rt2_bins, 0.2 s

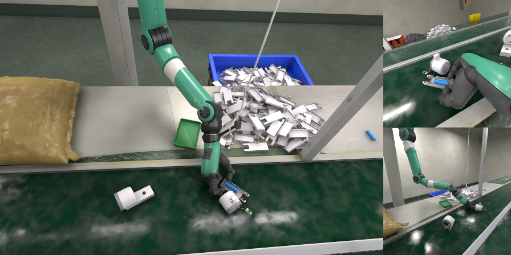R 681 -215 752, 64 7 -76, 11 -99 1, 15, tips 26 32 133, 26 82 135, 9 54 84. Camera 766 -595 1532, -35 50 -79, 76 64 7

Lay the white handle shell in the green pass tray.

0 128 128 128 128 128 128 254 128 128 128 128 128 128 128 128 126
